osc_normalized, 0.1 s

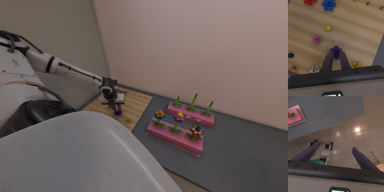R 366 -246 339, 0 0 -100, 0 -100 0, 128. L 279 543 34, 16 22 -96, 80 -60 0, 23. Base. Head 51 40. Camera 124 66 550, 48 60 -64, 78 -63 0

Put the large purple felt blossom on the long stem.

[0.000, 0.000, 0.000, 0.000, 0.000, 0.000, -1.00, 0.000, 0.000, 0.000, 0.000, 0.000, 0.000, 0.67, 0.000, 0.000, 0.000, 0.000, 0.000]
